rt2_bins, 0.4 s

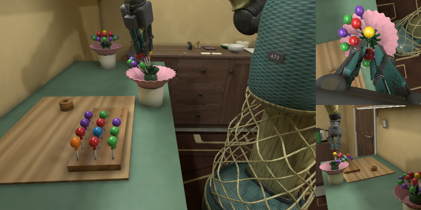R 601 -234 237, -31 -25 -92, -56 83 -4, 19. Camera 917 392 380, -46 -76 -46, -86 51 2

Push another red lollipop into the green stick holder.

0 126 126 121 128 128 128 228
